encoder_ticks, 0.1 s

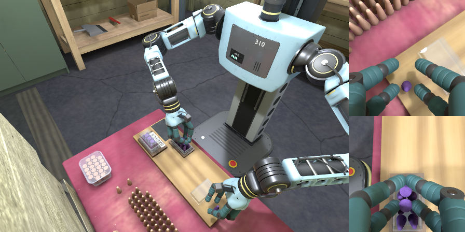R joints 65 33 -78 102 82 -65 64, 441 20 77, 0 50 -86, 100 0 0, 0, tips 19 -8 130, 19 5 130, -19 13 131, -19 -16 131. L joints 40 66 -50 107 71 -59 90, 527 264 68, 41 -29 -87, -57 -82 0, 18, tips 19 17 131, 19 -17 131, -19 -17 131, -19 17 131. Torso joints 436. Base. Camera 760 349 710, -43 -52 -73, -78 63 0
2786,2419,1163,3211,2977,1311,2777,0,19,-8,130,19,5,130,-19,13,131,-19,-16,131,2503,2798,1482,3268,2851,1381,3069,18,19,17,131,19,-17,131,-19,-17,131,-19,17,131,436,0,0,2048

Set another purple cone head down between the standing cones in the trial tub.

2793,2422,1148,3212,2980,1323,2779,0,19,-6,129,19,2,129,-19,7,129,-19,-11,130,2501,2796,1479,3266,2848,1385,3070,18,19,17,131,19,-17,131,-19,-17,131,-19,17,131,437,0,0,2048
